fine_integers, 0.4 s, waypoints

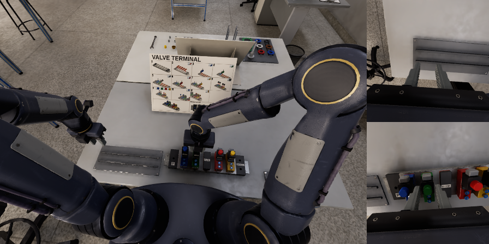R 323 -23 102, -1 0 -100, -2 -100 0, 32. L 302 384 134, -1 0 -100, -1 -100 0, 32. Base. Head 6 57. Camera 42 8 737, 54 5 -84, 10 -100 0
32304,-2330,10171,31390,-245,-100,3181,30214,38380,13351,-31397,98,85,3190,0,0,0,977,9900

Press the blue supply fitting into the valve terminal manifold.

32320,-2301,10989,31378,-232,-95,3178,30240,38379,13322,-31395,99,87,3190,2,-1,0,970,9896
